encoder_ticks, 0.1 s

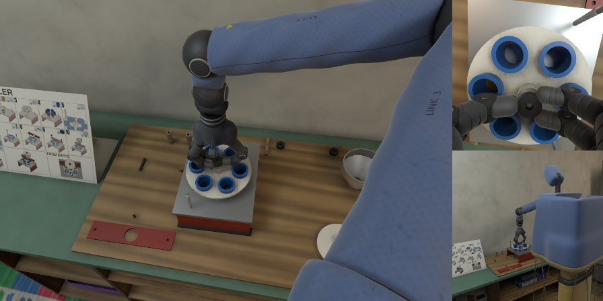R joints 101 35 -113 116 -72 1 83, 661 -143 172, -1 -1 -100, 7 100 -1, 19, tips 0 -22 158, 15 19 160, -15 20 160. Torso joints 835. Camera 141 -215 907, 61 6 -79, 4 -100 -4
3194,2442,765,3365,1229,2061,2995,19,0,-22,158,15,19,160,-15,20,160,835

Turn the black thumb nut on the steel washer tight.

3176,2445,785,3361,1215,2056,3263,4,0,-16,155,15,13,157,-15,14,157,838
